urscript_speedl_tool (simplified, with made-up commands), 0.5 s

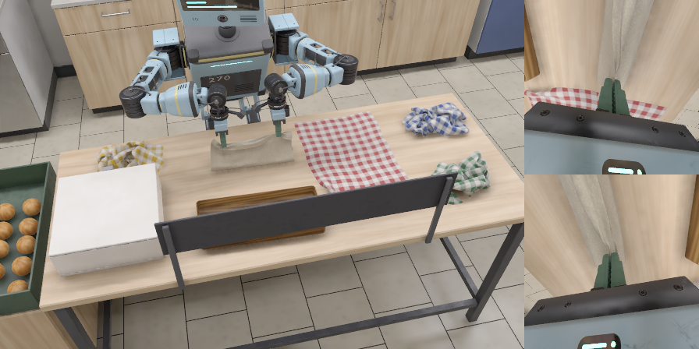R -191 1273 1422, 3 99 -12, 11 -13 -99, 2. L 21 1262 1463, 3 99 -12, -12 13 99, 2. Base. Camera 1386, -2 71 70, 100 3 0

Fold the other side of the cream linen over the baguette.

right: speedl(in_tool([-0.003, -0.063, 0.019, -0.09, 0.01, 0.00]), a=5)
right: rq_move(255)
left: speedl(in_tool([0.003, 0.074, 0.024, 0.09, 0.01, 0.00]), a=5)
left: rq_move(255)
set_base([0.000, 0.000, 0.000])
